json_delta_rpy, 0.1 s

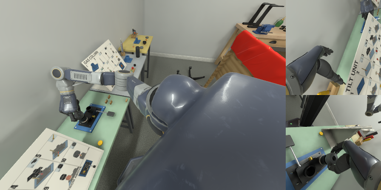R 535 -89 124, 10 11 -99, -76 65 -1, 39, tips 15 20 124, 24 73 125, 6 74 125, -10 42 56, -22 41 51. L 387 345 324, 0 0 -100, -94 35 0, 96, tips 15 12 123, 21 -106 124, 4 -106 125, -13 -107 122, -28 -104 102. Base. Head -57 50. Camera 75 -64 625, 34 -54 -77, -84 -54 0

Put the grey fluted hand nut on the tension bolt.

{"right": {"position": {"x": -0.2, "y": 0.2, "z": -0.6}, "grip": 0.25}}
